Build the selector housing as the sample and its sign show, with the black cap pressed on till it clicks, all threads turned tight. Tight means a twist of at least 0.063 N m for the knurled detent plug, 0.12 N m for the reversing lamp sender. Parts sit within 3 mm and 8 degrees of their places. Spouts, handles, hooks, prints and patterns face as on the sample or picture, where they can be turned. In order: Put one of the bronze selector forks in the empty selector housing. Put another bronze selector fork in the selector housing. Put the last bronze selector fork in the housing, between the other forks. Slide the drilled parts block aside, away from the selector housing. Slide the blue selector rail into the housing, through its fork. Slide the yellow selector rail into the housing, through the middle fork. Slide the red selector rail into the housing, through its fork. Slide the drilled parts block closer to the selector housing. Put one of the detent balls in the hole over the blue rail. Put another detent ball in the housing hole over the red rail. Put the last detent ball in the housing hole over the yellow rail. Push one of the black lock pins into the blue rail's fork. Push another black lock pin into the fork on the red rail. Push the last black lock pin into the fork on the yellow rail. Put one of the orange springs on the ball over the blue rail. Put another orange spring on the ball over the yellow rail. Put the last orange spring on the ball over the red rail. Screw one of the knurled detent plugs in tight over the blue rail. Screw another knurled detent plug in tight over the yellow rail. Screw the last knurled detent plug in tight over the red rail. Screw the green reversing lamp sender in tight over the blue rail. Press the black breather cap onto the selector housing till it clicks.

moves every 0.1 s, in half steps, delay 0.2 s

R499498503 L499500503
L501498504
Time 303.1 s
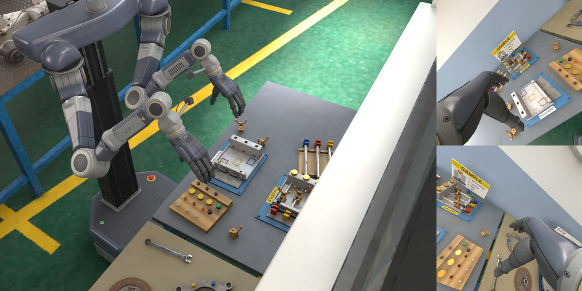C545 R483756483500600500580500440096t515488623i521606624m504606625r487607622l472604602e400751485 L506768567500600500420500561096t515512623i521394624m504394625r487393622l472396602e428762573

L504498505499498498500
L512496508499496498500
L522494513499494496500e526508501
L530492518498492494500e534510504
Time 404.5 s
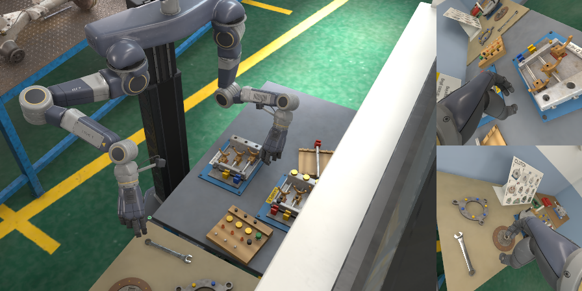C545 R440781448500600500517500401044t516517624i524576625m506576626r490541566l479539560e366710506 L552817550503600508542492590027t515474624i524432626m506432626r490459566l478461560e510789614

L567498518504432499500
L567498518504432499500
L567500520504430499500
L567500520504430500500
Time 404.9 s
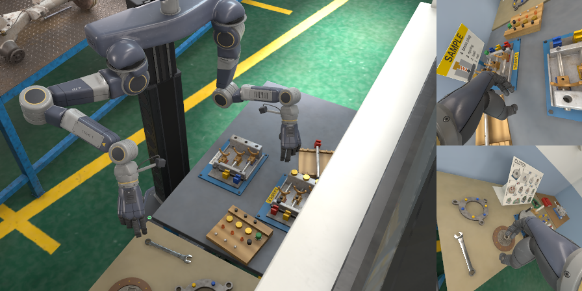C545 R440781448500600500517500401044t516517624i524576625m506576626r490541566l479539560e366710506 L568817554498599512485488598027t515474624i524432626m506432626r490460566l479461560e509789614

L565500518503430501500
L565500518503430501500
L567500520503430501500
L567502520503430503500
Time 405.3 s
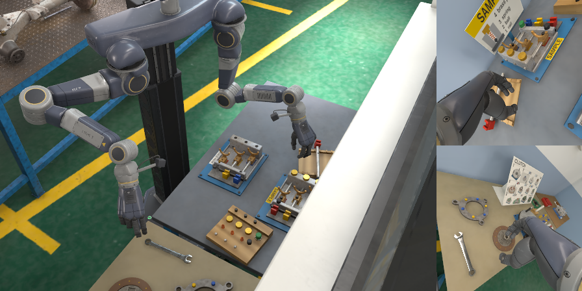C545 R440781448500600500517500401044t516517624i524576625m506576626r490541566l479539560e366710506 L580817558491599511442486580027t515474624i524432626m506432626r490460566l479461560e511789613

L565506520501430504500
L561510520501434502500
L553512516501442502500e538494494
L537512512501460502500
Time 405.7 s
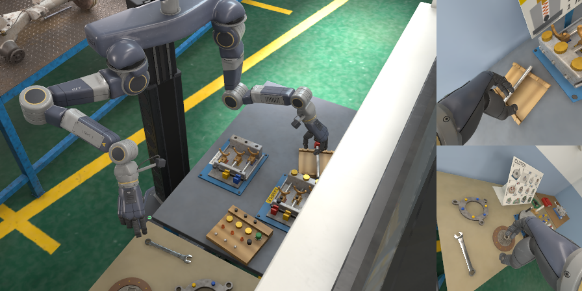C545 R440781448500600500517500401044t516517624i524576625m506576626r490541566l479539560e366710506 L595818562484598507410483540027t515474624i524432626m506432626r490460566l479461560e518789611

L521514509500476500500
L508510503500490500500
L503504503500496500500
hold
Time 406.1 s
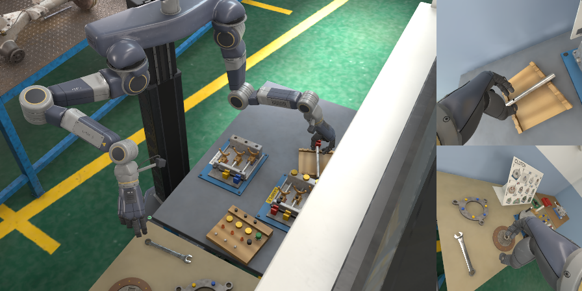C545 R440781448500600500517500401044t516517624i524576625m506576626r490541566l479539560e366710506 L602822563482598503403481515027t515474624i524432626m506432626r490460566l479461560e524788610

hold
L498508501
L499518503
L499526503
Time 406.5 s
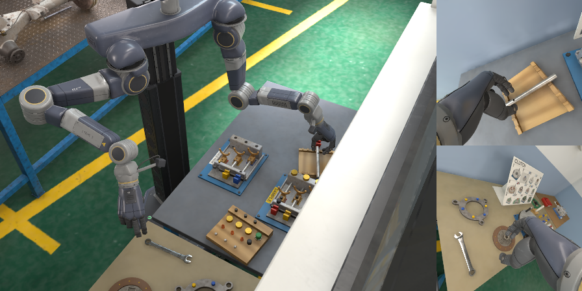C545 R440781448500600500517500401044t516517624i524576625m506576626r490541566l479539560e366710506 L602822563482598502403481514027t515474624i524432626m506432626r490460566l479461560e525788610

L499528503
L499524503
L499520503t500495500i500506500m500505500
Li500507500
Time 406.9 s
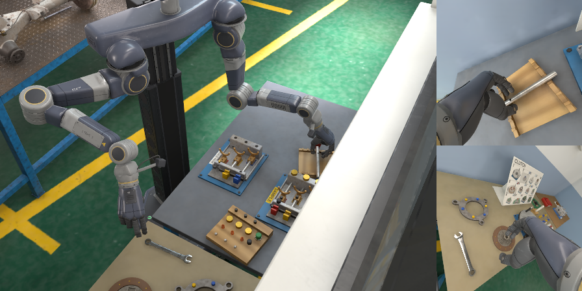C545 R440781448500600500517500401044t516517624i524576625m506576626r490541566l479539560e366710506 L602827563481598503403481514027t515474624i524432626m506432626r490460566l479461560e523788610

L501502502t500495500i500507500m500506500
L501500502t500496500i500507500m500506500
Lt500496500i500507500m500506500
Lt500495500i500507499m500506500
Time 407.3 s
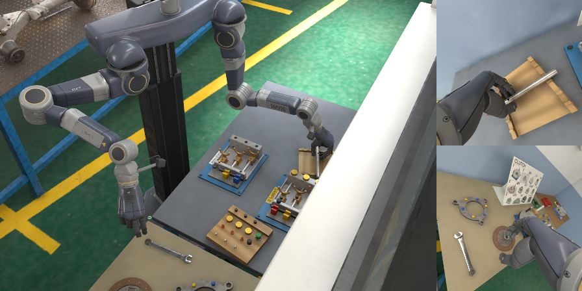C545 R440781448500600500517500401044t516517624i524576625m506576626r490541566l479539560e366710506 L602829564482598502403481514014t515469624i524440626m506439626r490460566l479461560e522788610

Lt500500499i499501499m500506500
Lt501492497i498505498m500503498
Lt501484495i498509497m499505496r500500497l501500498
Lt502478493i498512496m499508495
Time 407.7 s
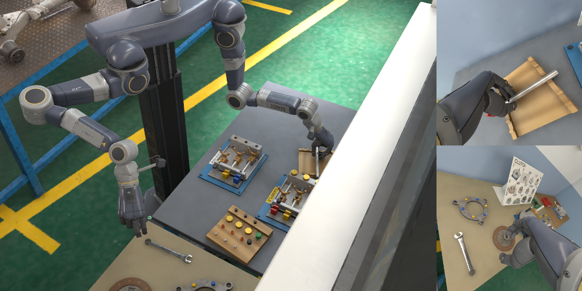C545 R440781448500600500517500401044t516517624i524576625m506576626r490541566l479539560e366710506 L602830564482598502403481514010t515469625i524443626m507444627r490460566l479461560e522788610

L501496502t502479493i498511496r500500497l501500497
L501484502r500500497l501500497
L501470502
L500448500r500500497l500500498
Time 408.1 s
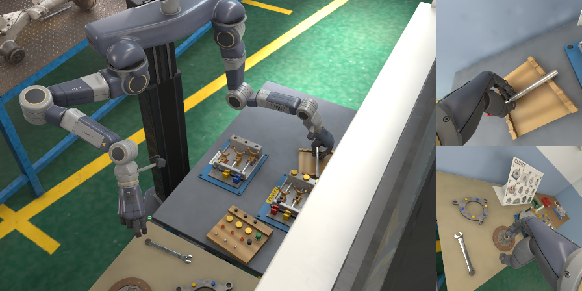C545 R440781448500600500517500401044t516517624i524576625m506576626r490541566l479539560e366710506 L602829564481598503403481514008t515466624i524444626m506443625r490460563l479461557e522788610

L497432499500502500500r500500497l500500498
L486428497500512500500
L470434490499524498500r499499498l500499498
L445450480499544498500
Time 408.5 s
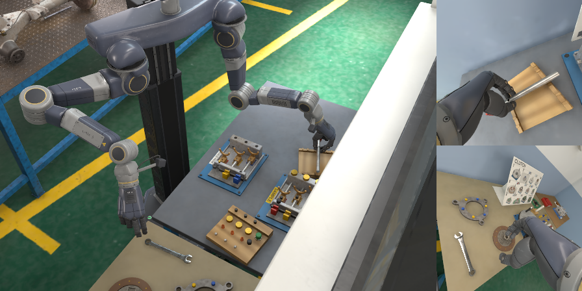C545 R440781448500600500517500401044t516517624i524576625m506576626r490541566l479539560e366710506 L602818563482598503403482515008t515466624i524444626m506443625r491460559l479461554e525788610

L423468471499562498500
L413482469499570496500r500499499l500499499
L413490467497572497500
L413496467497572499500
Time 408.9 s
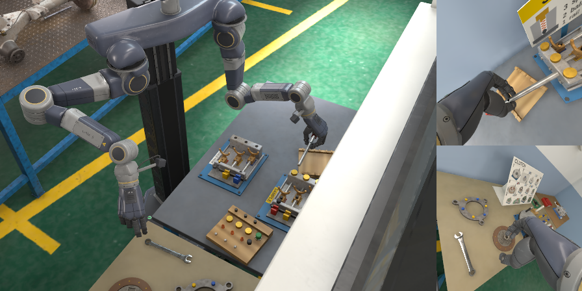C545 R440781448500600500517500401044t516517624i524576625m506576626r490541566l479539560e366710506 L589809558486599509415484550008t515466624i524444626m506443625r490459558l479460552e521788611

L413500469497572499500r500499499l500499499
L413502469496572500500
L413502469496572500500
L411502469496572500500
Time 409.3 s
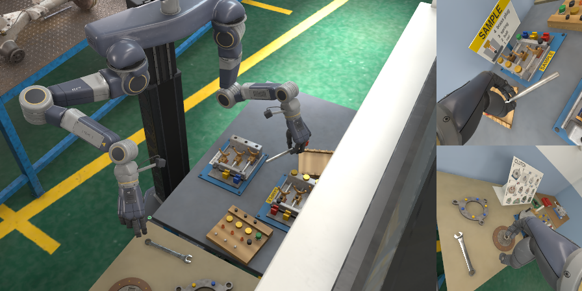C545 R440781448500600500517500401044t516517624i524576625m506576626r490541566l479539560e366710506 L567809550495599512459487590008t515466624i524444626m506443625r490458556l478458551e511789614

L411500469496570500500
L414500470496570501500
L414500470496572501500
L416502470496572501500
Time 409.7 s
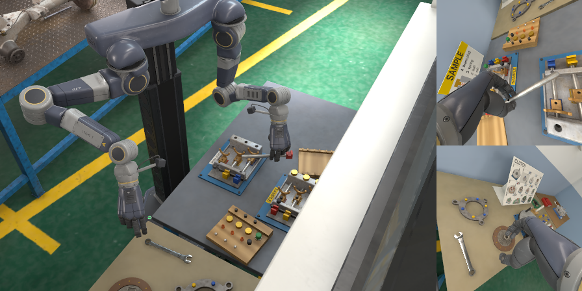C545 R440781448500600500517500401044t516517624i524576625m506576626r490541566l479539560e366710506 L548809543502599511511489599008t515466624i524444626m506443625r490458556l478458551e509789615

L416502470497570503500
L414500470497570503500
L414500470497572503500
L414500470497572503500e556494468
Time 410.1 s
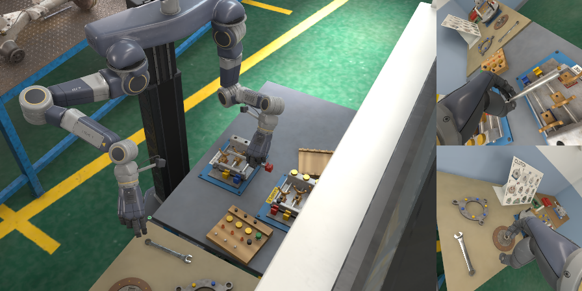C545 R440781448500600500517500401044t516517624i524576625m506576626r490541566l479539560e366710506 L532810536505600507556491583008t515466624i524444626m506443625r490458556l478458551e513789614

L416500470498570505500e561490458
L417502472498570505500e561484445
L416502470498570505500
L416502470498570505500
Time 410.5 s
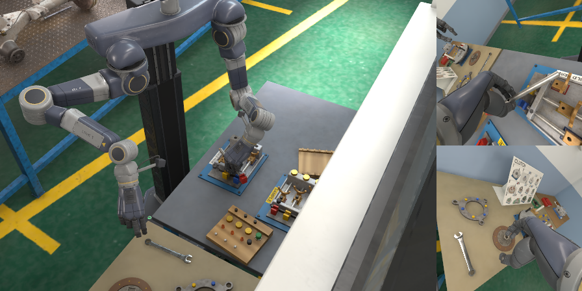C545 R440781448500600500517500401044t516517624i524576625m506576626r490541566l479539560e366710506 L513811529505600503591494542008t515466624i524444626m506443625r490458556l478458551e525788606

L415502468500570504500
L415508468500572504500
L418518469500570506500
L428532474500560506500
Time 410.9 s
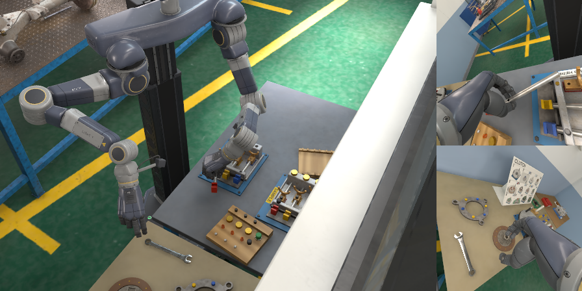C545 R440781447500600500517500401044t516517624i524576625m506576626r490541566l479539560e366710506 L492813521503600500598497481008t515466624i524444626m506443625r490458556l478458551e535779583

L443542479500546504500
L468546489499526503500
L491544499498510501500
L503534507
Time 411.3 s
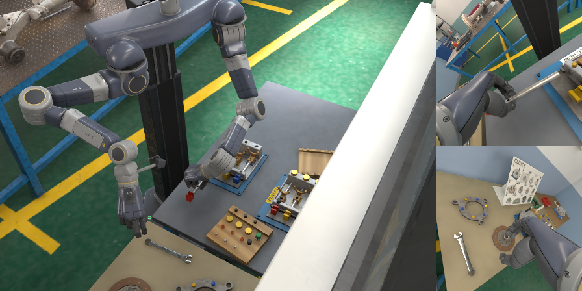C545 R440781447500600500517500401044t516517624i524576625m506576626r490541566l479539560e366710506 L480820516500600500586500449008t515466624i524444626m506443625r490458556l478458551e532773569

L508522514
L511510517
L509502518
L508498514
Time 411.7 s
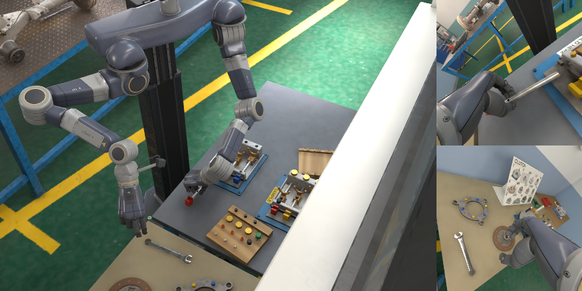C545 R440781448500600500517500401044t516517624i524576625m506576626r490541566l479539560e366710506 L480828517500600500585500448008t515466624i524444626m506443625r490458556l478458551e530773569

hold
hold
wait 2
L500498504501498497500
L501498508502496495500
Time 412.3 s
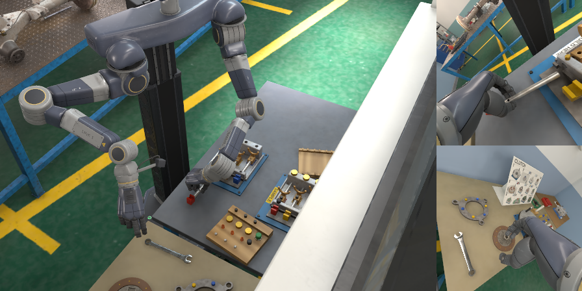C545 R440781447500600500517500401044t516517624i524576625m506576626r490541566l479539560e366710506 L481828519500600500585500448008t515466624i524444626m506443625r490458556l478458551e531775572

L500500511502496495500
L502500512500496496500
L504500511501496497500
L505498513t504480493m499509495r500499499
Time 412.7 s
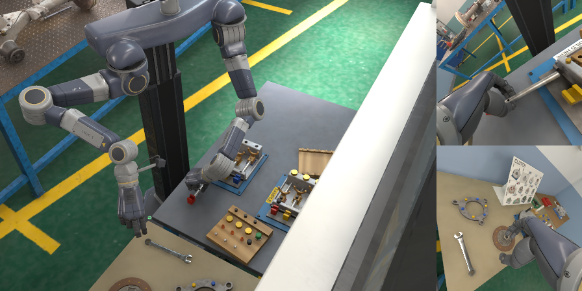C545 R440781448500600500517500401044t516517624i524576625m506576626r490541566l479539560e366710506 L481828521503600501587498450008t515466624i524444626m506443625r490458556l478458551e531775573

L505496513
L507496512
L507498512
L507498512
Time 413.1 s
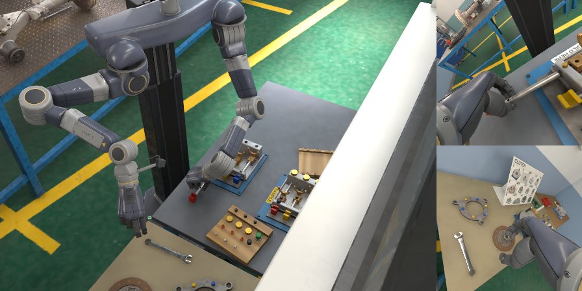C545 R440781448500600500517500401044t516517624i524576625m506576626r490541566l479539560e366710506 L483828523503600502587498451008t515466624i524444626m506443625r490457556l478458551e531776575

L507498512
L506496511
L504496509
L503498507
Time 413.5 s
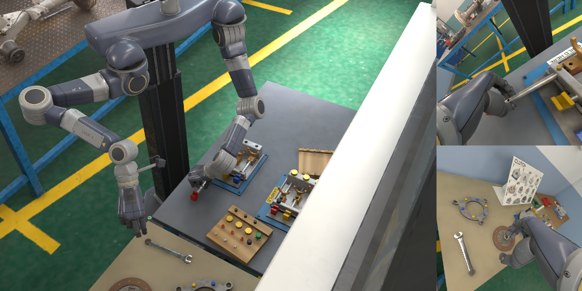C545 R440781448500600500517500401044t516517624i524576625m506576626r490541566l479539560e366710506 L484828525503600502587498451008t515466624i524444626m506443625r490457555l478458551e532778578

L502498506
hold
hold
L503496507497500499500
L506494515
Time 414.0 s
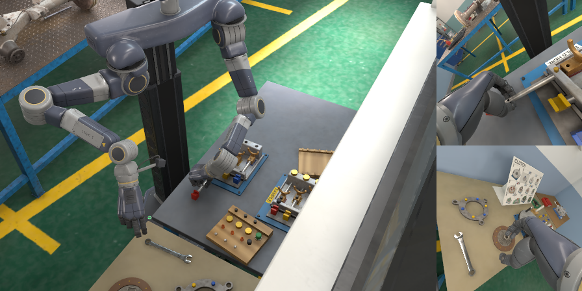C545 R440781447500600500517500401044t516517624i524576625m506576626r490541566l479539560e366710506 L485829526503600502587498451008t515466624i524444626m506443625r490457555l478458551e532778579

L509496518
L509498518
L512498521
L514496525
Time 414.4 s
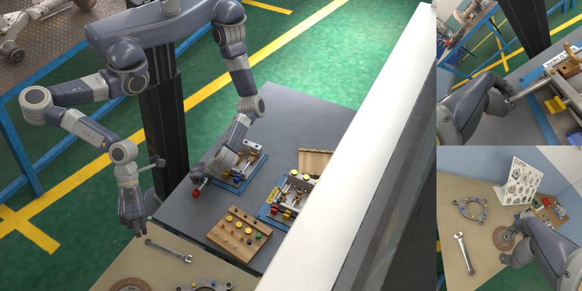C545 R440781448500600500517500401044t516517624i524576625m506576626r490541566l479539560e366710506 L486828528504600501587497451008t515466624i524444626m506443625r490457555l478458551e532779581

L519498533
L524498540
L525498544
L525496544
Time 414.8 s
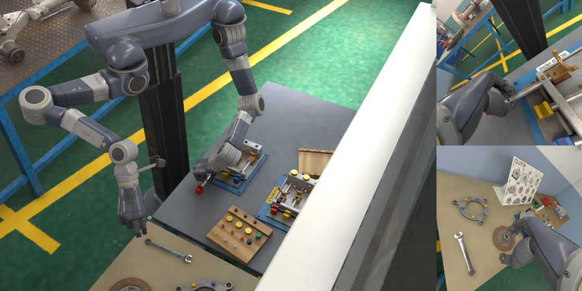C545 R440781447500600500517500401044t516517624i524576625m506576626r490541566l479539560e366710506 L489828533504600501587497451008t515466624i524444626m506443625r490457555l478458551e533782587

L520496535
L514498525
L508498514
L503498507
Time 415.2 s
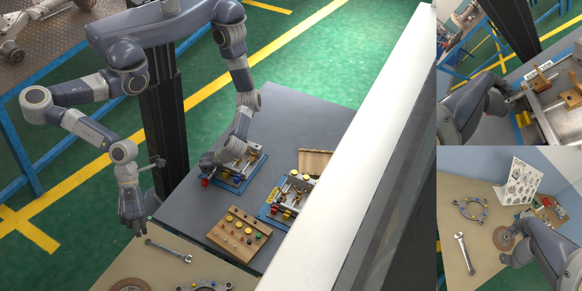C545 R440781448500600500517500401044t516517624i524576625m506576626r490541566l479539560e366710506 L494828541504600501587497451008t515466624i524444626m506443625r490457555l478458551e531785597

Lt502479492m500509496
hold
hold
Lt501490497i499506498m500505498
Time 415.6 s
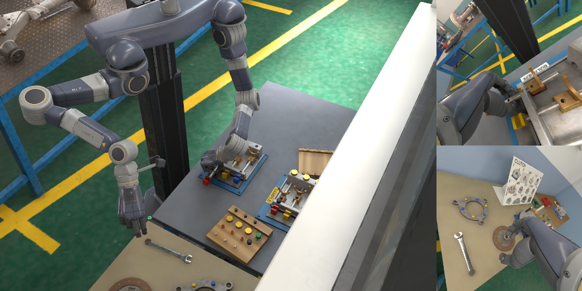C545 R440781447500600500517500401044t516517624i524576625m506576626r490541566l479539560e366710506 L495828543504600501587497451008t515466624i524444626m506443625r490457555l478458551e530786599

Lt501500500i500501500m499500500
Lt500502500i500498500m499499500
Lt500502500i500497500m500497500
L496498495t500503500i500496500m500496500
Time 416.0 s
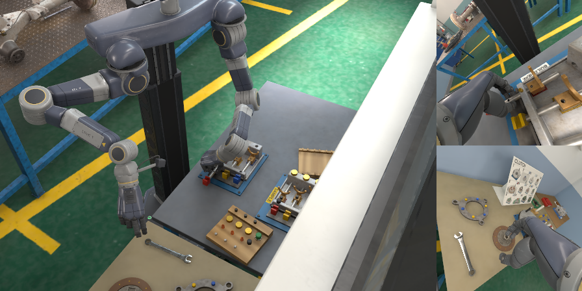C545 R440781448500600500517500401044t516517624i524576625m506576626r490541566l479539560e366710506 L495828543504600501587497451010t515468624i525444626m506443626r490457555l478458551e530786599

L490498485502502499500t500507500i500490500m500492500r500501502l500501501
L483500472503502501500t500510500i499486500m500488500r500502506l501503503
L479500461503502503500t500507500r500501504l500501504
L477500455503504503500m501494500r500503504l500501503
